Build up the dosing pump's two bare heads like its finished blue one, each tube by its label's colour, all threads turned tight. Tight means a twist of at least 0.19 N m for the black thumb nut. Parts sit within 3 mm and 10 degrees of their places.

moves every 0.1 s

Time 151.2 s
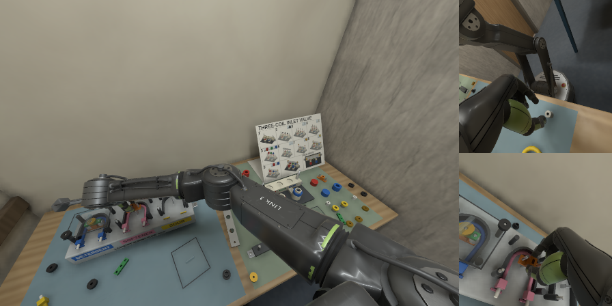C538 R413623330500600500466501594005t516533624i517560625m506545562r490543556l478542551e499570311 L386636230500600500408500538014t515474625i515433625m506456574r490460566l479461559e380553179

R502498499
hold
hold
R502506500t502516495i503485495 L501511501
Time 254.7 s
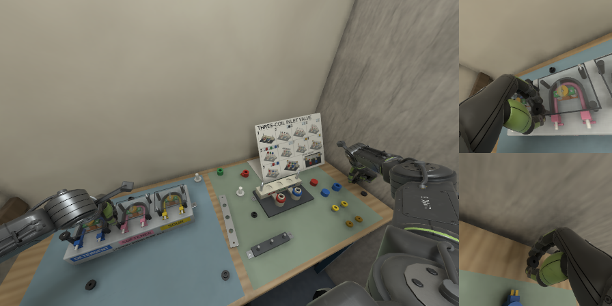C538 R653639381500600500599500516017t516530624i523562626m507563626r490540563l479539557e609565308 L404619318499600501568501427018t515471624i524438626m506438625r490457556l478458551e376567235

R474470492500487500500t500509498m499493497r500500497l501501498
R461481490500481500500t500510497i500495498l500500498
R452487489500477501500t501512497m500493497r500500497l500500498
R443488488500473501500l500500498
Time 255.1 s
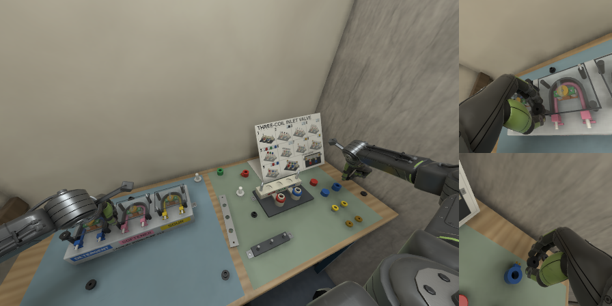C538 R636631377500600500590500544017t515530624i524561625m506562625r490540560l479539554e620558294 L404619318499600501568501427018t515471624i524438626m506438625r490457556l478458551e376567235

R437488486500470500500i499496499r500501497l500501498
R434487485500468500500l500501498
R434488484499468501500
R433488485499468501500t500512497r499501499l500501499
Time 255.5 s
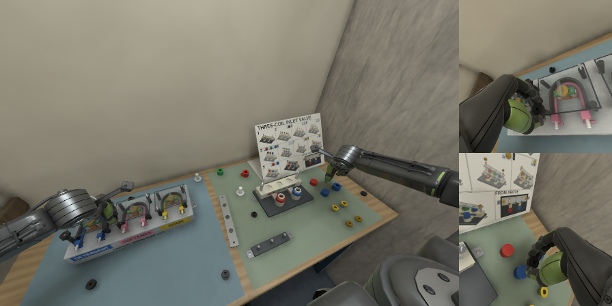C538 R608626371500600500561500579017t516530625i524562625m506562626r490541557l479540552e625555284 L404619318499600501568501427018t515471624i524438626m506438625r490457556l478458551e376567236

R434488485499468501500
R434488485499467500500e501502496 Le501500501
R433488485500467500500m500493497r500501499l500501499
R434487485500468501500
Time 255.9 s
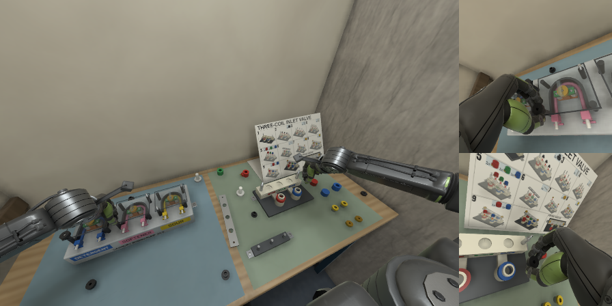C538 R580621364501600501517499599017t516530625i524562625m507562625r490542556l478542551e626555282 L404619318499600501568501427018t515471624i524438626m506438625r490457556l478458551e376567236

R435488485499468501500
R433489485499468501500
R434491485499468500500
R434494485500468500500
